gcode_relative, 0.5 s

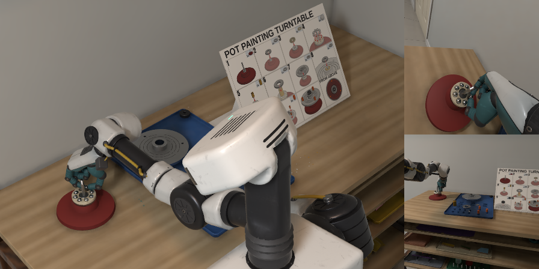R 738 -127 789, 0 0 -100, 82 57 0, 1, tips 18 34 107, 19 56 108, 7 44 67, -10 42 60, -22 41 54. Base. Camera -365 501 1930, 58 -54 -62, -68 -73 0

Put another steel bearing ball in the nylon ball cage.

G91 G1 X0.0 Y0.0 Z0.0 A0.0 B0.0 C0.0 S13.3
M100 (thumb) -0.5 -9.0 0.8
M100 (index) -1.1 9.7 0.5
M100 (middle) 0.0 0.0 3.9
M100 (ring) 0.1 -1.1 2.8
M100 (little) -0.9 0.7 2.7
